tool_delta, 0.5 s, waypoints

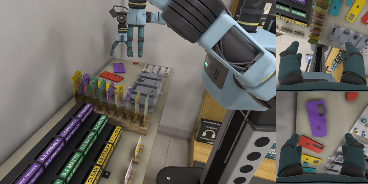R -74 447 1164, 0 100 -6, 100 1 6, 112, tips 19 -66 131, 19 66 131, -19 66 131, -19 -66 131. L 4 232 681, 0 100 0, -1 0 100, 112, tips 19 66 131, 19 -66 131, -19 -66 131, -19 66 131. Base. Camera 568, 4 53 85, 100 -7 0

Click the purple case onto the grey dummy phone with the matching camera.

R510496495499506491500t500500500i500500500r500500500 L500500500500500500500 B500500500
